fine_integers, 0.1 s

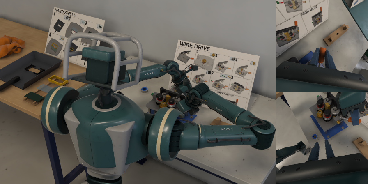R 407 -139 155, 31 48 -82, 84 -54 1, 20. L 579 -154 110, 10 -56 -82, -87 -45 20, 20. Base. Camera -995 -629 1268, 74 37 -56, 41 -91 -6
40747,-13911,15504,-24146,-13308,-7575,2032,57914,-15387,11040,22804,-12969,5266,1964,0,0,0

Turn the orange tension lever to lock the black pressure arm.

40738,-13940,15484,-24147,-13309,-7577,2032,58851,-14642,11040,24317,-10612,5973,1377,-19,-3,0
